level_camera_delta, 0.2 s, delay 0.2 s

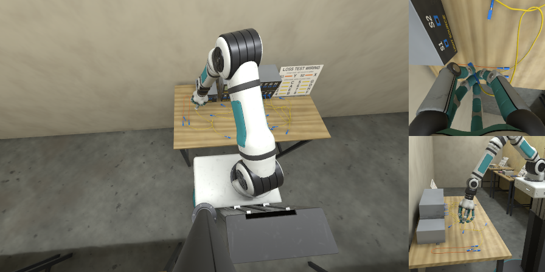R -38 796 622, -15 96 23, -83 0 -56, 32, tips 0 -19 147, 8 0 147, 17 22 141, -15 20 147, -8 0 147. Base. Camera 950, 0 91 41, 100 0 0

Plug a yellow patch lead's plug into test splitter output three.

R533480492491551517499t500501500i489500494m500500500r501499499l511500494 B500500500
